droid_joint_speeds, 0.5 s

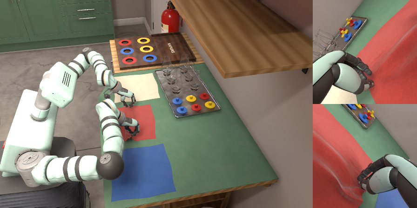R joints 126 51 -74 120 107 -114 134, 545 -20 24, 0 0 -100, 100 0 0, 0, tips 14 42 101, 18 49 106, 4 38 100. L joints 109 82 -60 133 104 -104 111, 543 180 25, 0 0 -100, -100 0 0, 7, tips 12 -31 104, 20 -52 105, 3 -50 105. Torso joints 32. Base. Camera 521 -886 943, 12 75 -65, 99 -16 0

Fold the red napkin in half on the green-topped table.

[0.03, 0.00, -0.01, 0.03, 0.01, -0.02, 0.04, 0.80, 0.000, -0.001, 0.001, -0.002, 0.002, 0.000, 0.002, 0.003, 0.001, 0.00, 0.01, 0.01, 0.01, -0.01, 0.00, 0.01, 0.70, 0.002, -0.001, 0.001, -0.004, -0.001, 0.001, 0.002, 0.000, 0.001, 0.000, 0.000, 0.000, 0.000]
